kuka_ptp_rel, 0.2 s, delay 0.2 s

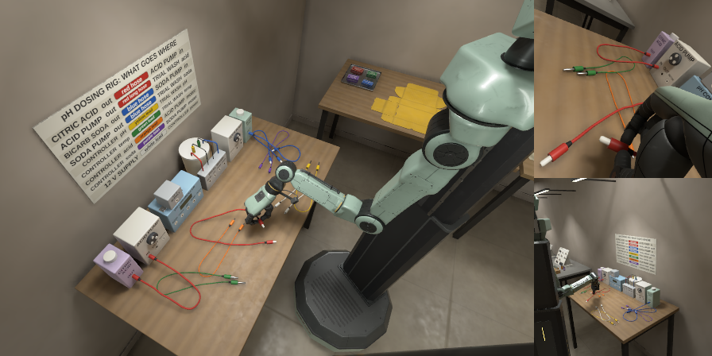R joints 59 4 101 31 -83 -50, 411 -328 936, 1 6 -100, 99 -11 0, 2, tips 22 41 128, 24 68 130, 8 54 76, -14 52 67. Torso joints 806. Base. Camera 721 184 1976, -34 -52 -78, -85 52 3

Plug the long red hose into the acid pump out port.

PTP_REL {A1 -0.28, A2 -0.07, A3 0.32, A4 -0.56, A5 -0.05, A6 0.61}
GRIP(0.0)
